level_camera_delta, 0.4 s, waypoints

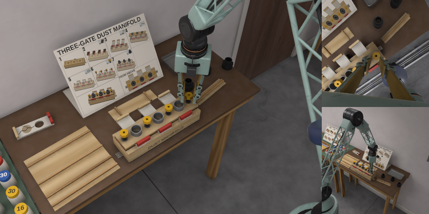R 122 981 873, 0 100 1, 99 0 -14, 33. Camera 1117, 1 77 64, 100 -1 0

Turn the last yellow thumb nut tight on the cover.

R504501535499500500500
